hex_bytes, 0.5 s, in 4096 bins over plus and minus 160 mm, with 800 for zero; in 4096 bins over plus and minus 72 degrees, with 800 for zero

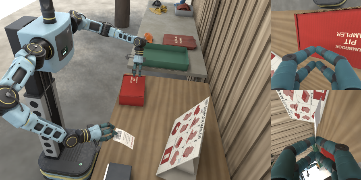R -63 806 679, 82 30 48, -37 93 4, 0, tips 19 -5 130, 19 5 130, -19 3 130, -19 -6 130. L 59 814 1199, -4 90 -43, 8 43 90, 0, tips 18 6 132, 19 -8 132, -19 -7 132, -19 7 132. Base. Camera 1770, 4 62 78, 100 -6 0

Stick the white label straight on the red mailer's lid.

2797D9BB88087E57ECFFA8008008008008008008008008008008008007DC8C37C08027FB7F6FF78007F37F780080F7F68008057F48007EE7EA800800800
